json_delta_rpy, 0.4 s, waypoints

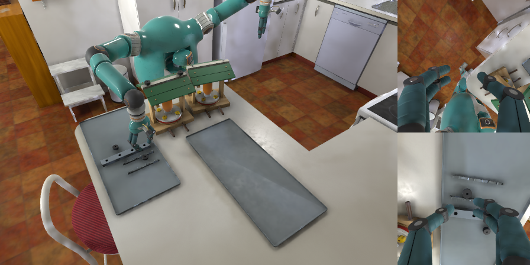R 558 -414 93, -1 -1 -100, 18 -98 0, 35, tips 0 -26 146, 12 26 147, -12 25 146. L 343 399 317, 0 0 -100, 65 -76 0, 50, tips 0 34 146, 12 -33 146, -12 -33 146. Base. Camera 1319 -614 874, -61 39 -69, 53 85 0

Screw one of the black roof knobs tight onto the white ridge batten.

{"right": {"position": {"x": 5.9, "y": -12.7, "z": -36.9}, "rotation": {"roll": 0.1, "pitch": -0.2, "yaw": -2.6}, "thumb": {"thumb_x": 0.0, "thumb_y": -0.1, "thumb_z": 0.0}, "index": {"index_x": 0.0, "index_y": 0.1, "index_z": -0.1}, "middle": {"middle_x": 0.0, "middle_y": -0.5, "middle_z": -0.1}}, "left": {"position": {"x": 0.0, "y": 0.2, "z": 0.2}, "thumb": {"thumb_x": 0.0, "thumb_y": 0.1, "thumb_z": -0.1}, "index": {"index_x": 0.0, "index_y": -0.3, "index_z": 0.0}, "middle": {"middle_x": 0.0, "middle_y": 0.2, "middle_z": 0.0}}, "base": {"forward": 0.0, "left": 0.2, "turn_left": 0.0}}
